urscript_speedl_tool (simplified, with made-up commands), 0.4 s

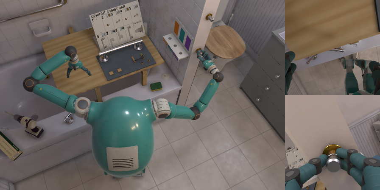R 437 1310 1171, -42 -2 91, 81 44 39, 14, tips 0 -16 145, 12 14 146, -12 15 147. L -415 1356 998, 0 100 0, 100 0 7, 126, tips 0 75 145, 12 -74 147, -12 -74 147. Base. Camera 2329, 2 85 53, 100 -2 0

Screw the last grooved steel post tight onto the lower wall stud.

right: speedl(in_tool([0.002, 0.002, 0.001, 0.00, -0.01, 2.20]), a=5)
right: rq_move(255)
right: set_thumb([0.000, 0.003, -0.003])
right: set_index([0.000, -0.005, -0.004])
right: set_middle([0.000, -0.005, -0.002])
left: speedl(in_tool([0.000, 0.000, 0.000, 0.00, 0.00, 0.00]), a=5)
left: rq_move(0)
left: set_thumb([0.000, 0.000, 0.000])
left: set_index([0.000, 0.000, 0.000])
left: set_middle([0.000, 0.000, 0.000])
set_base([0.000, 0.000, 0.000])
